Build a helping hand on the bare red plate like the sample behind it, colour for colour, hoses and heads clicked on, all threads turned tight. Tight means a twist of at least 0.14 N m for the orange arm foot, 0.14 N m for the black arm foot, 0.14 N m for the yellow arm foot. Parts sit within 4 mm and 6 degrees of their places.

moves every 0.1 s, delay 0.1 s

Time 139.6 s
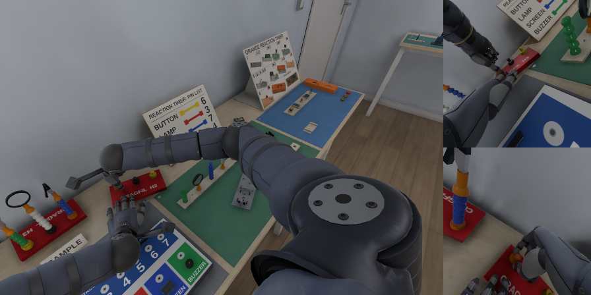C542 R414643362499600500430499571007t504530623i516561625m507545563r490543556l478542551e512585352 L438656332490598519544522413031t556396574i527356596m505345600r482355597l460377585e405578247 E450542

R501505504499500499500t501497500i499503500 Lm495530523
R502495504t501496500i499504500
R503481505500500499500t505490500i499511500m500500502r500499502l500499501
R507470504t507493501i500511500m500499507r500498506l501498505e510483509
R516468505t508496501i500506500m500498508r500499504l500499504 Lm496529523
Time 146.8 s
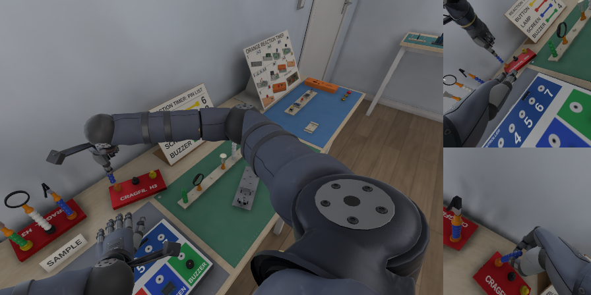C542 R416622361500600500430500571001t517537624i516559625m506545563r490543556l478542551e514576355 L449637305495599509547510412030t556396574i526357597m504347602r482355598l460377585e397565240 E450542

R501505499503500500500t502525489i505475488
R501509497506500500500t503530485i506470484
R501510496505500500500t503531485
R501509498503500500500i506470484
R501507500
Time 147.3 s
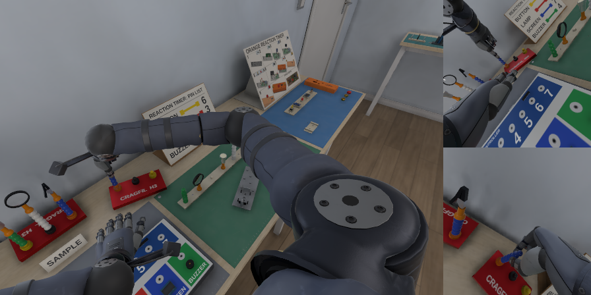C542 R417625360500600507430495571000t517537624i516559625m506545563r490543556l478542551e514577354 L449638305495599509547510412030t556396574i526357597m504347602r482355598l460377585e397565240 E450542

R500506500
R500507500
R501507499
R502510500
R502513501
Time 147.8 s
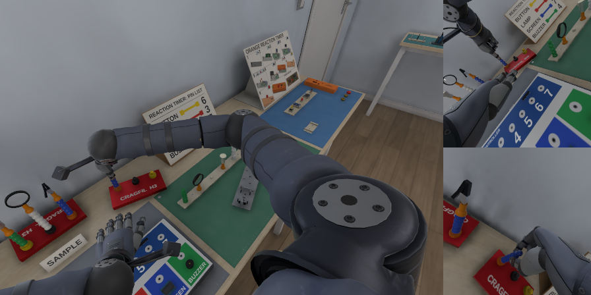C542 R416627361499600508430494571000t517537624i516559625m506545563r490543556l478542551e514579354 L449637305495599509547510412030t556396574i526357597m504347602r482355598l460377585e397565240 E450542

hold
R502513500499500498500
hold
hold
R502517501
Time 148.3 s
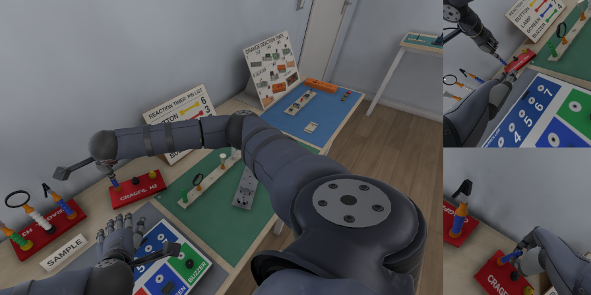C542 R416628361499600508430493571000t517538623i516559625m506545563r490543556l478542551e514579355 L449637305495599509547510412030t556396574i526357597m504347602r482355598l460377585e397565240 E450542

R502520502
R503523502
R503525501
hold
hold
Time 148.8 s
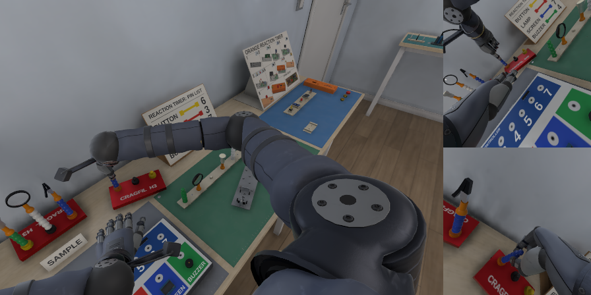C542 R416628362498600509430492571000t516538623i516560625m506545563r490543556l478542551e514580355 L449637306495599509547511412030t556396574i526357597m504347602r482355598l460377585e396566241 E450542

R502525502
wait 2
R502519502
R501513501
R500506501
R500500501e498495501
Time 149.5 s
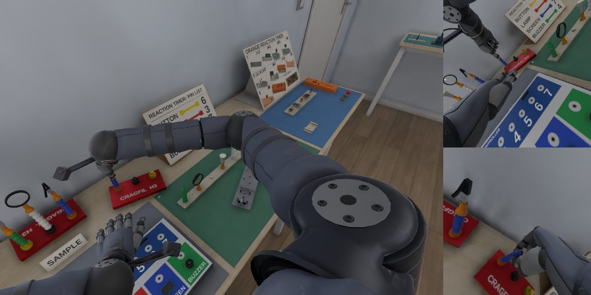C542 R416628361499600508430494571000t516538623i516560625m506545562r490543556l478542551e514580354 L449637305495599509547510412030t556396574i526357597m504347602r482355598l460377585e397565240 E450542

R500499500
hold
hold
R500501500500499500500t501523489i504476489
R500502500500498500500t500508497i501491497
R500502500500498500500t500499500i499501500
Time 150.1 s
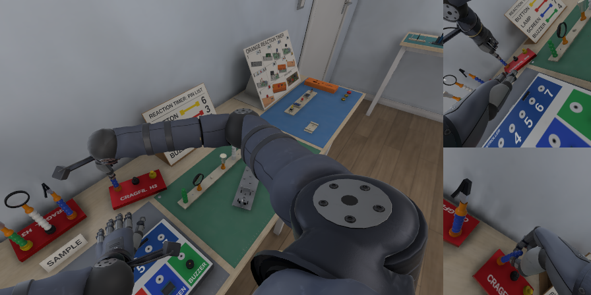C542 R417628361500600507429495570000t517538623i517560625m506545562r490543556l478542551e514578354 L449637305495599509547510412030t556396574i526357597m504347602r482355598l460377585e397565240 E450542

R500500500500498499500t500498500i499502500
R500488500t500497500i500503500
R502475501500500500500t500496500i500503500
R513470505500501501500t499486500i500511500m500499505r500500503l501498502
R526475509499502500500i500509500m500498507r500499504l501497503
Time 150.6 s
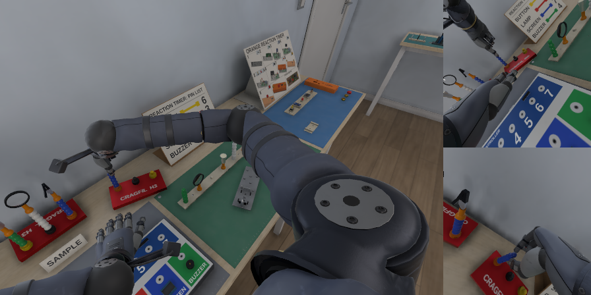C542 R418621361500600507428495569008t517532624i516565625m506545563r490543556l478542551e515576355 L449638305496599509547510412030t556396574i526357597m504347602r482355598l460377585e397565239 E450542

R538487514499502500500t499491501m500500506r500498507l500499504
R545497518499503500500m500500506r500499504l500499503e544493506
R548503519498503500500i499500500m500500505r500501503e547493503
R548503518498503500500r500500502l500500502e547493500
R547502517499503500500r500500502l501500502e546490498
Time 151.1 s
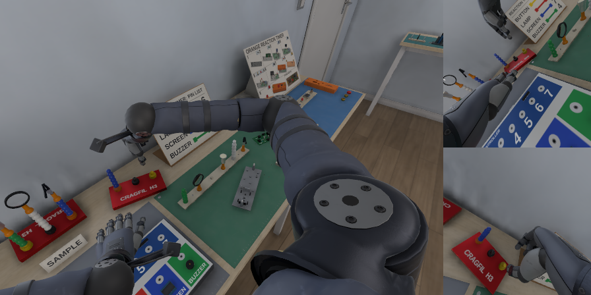C542 R440617370500600505431496573022t516521625i515573625m506544573r490542563l478539556e535572358 L449638305495599509547510412030t556396574i526357597m504347602r482355598l460377585e397566239 E450542

R547502518499503500500m500500501
R548502519499504500500r500500501l501500502
R548502519499504500500r500499501l500500502
R547502518499503500500
R547502518499503499500r500499501
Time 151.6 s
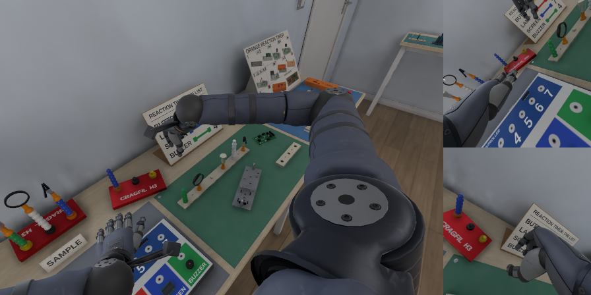C542 R467617380500600504436497577022t516521625i515573625m506544574r490541565l479539559e561566355 L449637305495599509547510412030t556396574i526357597m504347602r482355598l460377585e397565239 E450542

R547502518499503499500
R547502518499503500500
R548502518499504500500
R548501518499504500500
R546502518499503500500
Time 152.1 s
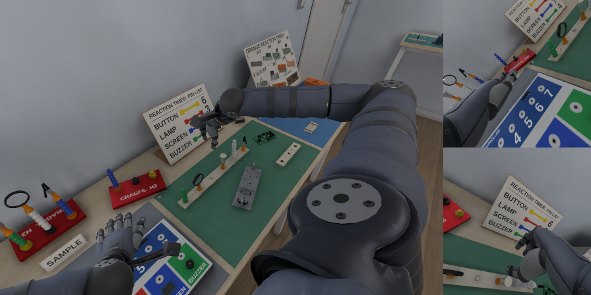C542 R493618391500600502441499581022t516521625i515573625m506544574r490540566l479539559e581557346 L449637305495599509547510412030t556396574i526357597m504347602r482355598l460377585e397565240 E450542

R544502517499503500500
R536502514499502500500
R526501510499502500500
R514500505
hold
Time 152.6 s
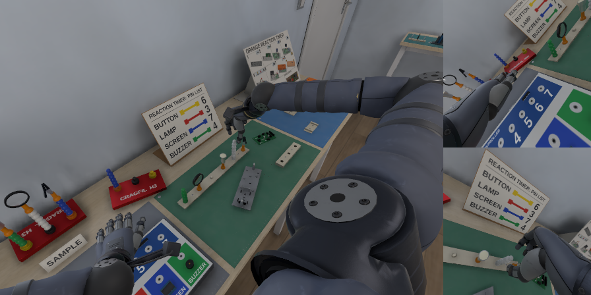C542 R512619398500600500445500584022t516521625i515573625m506544574r490540566l479539559e591549338 L449637305495599509547510412030t556396574i526357597m504347602r482355598l460377585e397565240 E450542

hold
hold
hold
R499508500t499505500i500496500
R498516500t499506500i500495500
R498520500i500495500
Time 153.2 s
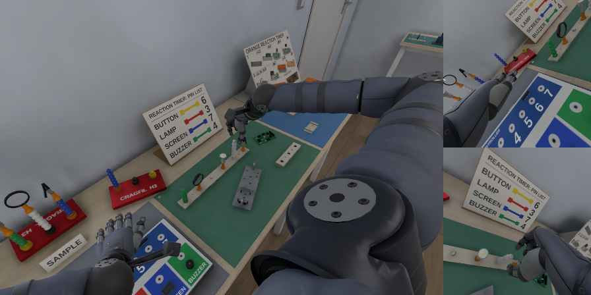C542 R512623399500600500445500584017t515525625i515570625m506544574r490540566l479539559e591549338 L449637305495599509547510412030t556396574i526357597m504347602r482355598l460377585e397565240 E450542

R499519500t500505500i500495500
R499516499t500505500i500495500
R500511499t500505500i500495500
R500505500t500505500i500495500
Rt500505500i501495500
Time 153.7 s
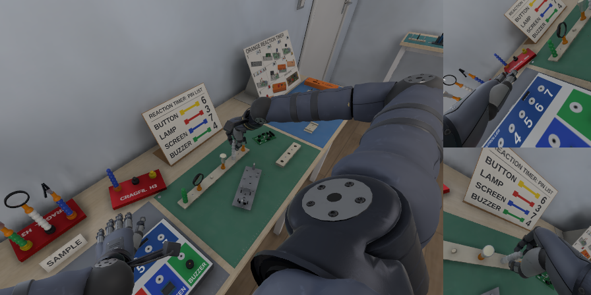C542 R512630398500600500445500584007t515531625i515564626m507544574r490540566l479539559e589551340 L449637305495599509547510412030t556396574i526357597m504347602r482355598l460377585e397565240 E450542

Rt500505500i501495500
Rt500506500i501494500
Rt501509497i501491497m500500499r500500499
Rt502517493i503483493m500500497r500500497l501500498
Rt503525489i504477489
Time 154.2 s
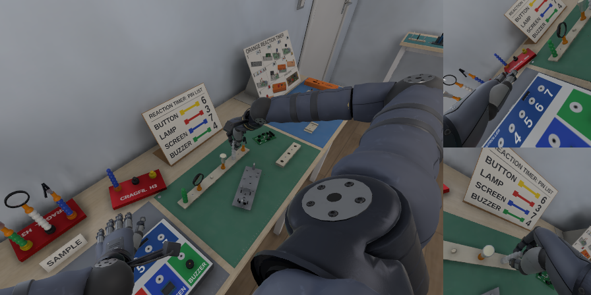C542 R512630399500600500445500584002t515535625i516559626m507544574r490540566l479539559e589551340 L449637305495599509547510412030t556396574i526357597m504347602r482355598l460377585e397565240 E450542

R500498500t503524490m500500497r500500497l501500497
R500485499t503524490i503477490m500500497r500500497
R498471499m500500497r500500497l501500497
R491463497t507524490m500500497r500500497
R483463494500499500500
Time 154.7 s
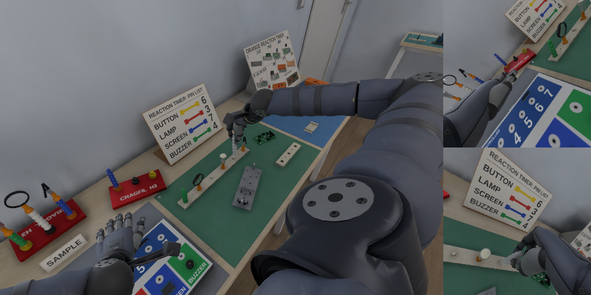C542 R511622398500600500445500584000t513536624i516559625m507544569r490540561l479539555e591550338 L449637305495599509547510412030t556396574i526357597m504347602r482355598l460377585e397565240 E450542

R471474489m500500497r500501497l500500498
R459486485500498500500
R453496484
R452502483500499500500t503523490m500500497r499501498l500501499
R451504482500498500500e466516523
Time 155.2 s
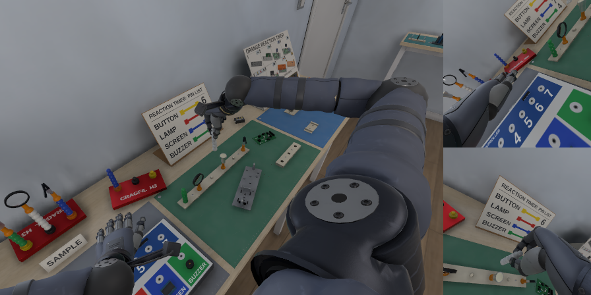C542 R492612391500600500443500582000t516536624i516559625m507544565r491540558l479539553e584555344 L449637305495599509547510412030t556396574i526357597m504347602r482355598l460377585e397565240 E450542

R451504482500498500500e463514521
R452504483500498500500m500501499r500502499l500501499e462518518
R453506482500498500500e458518516
R452505482
R451504483500499500500
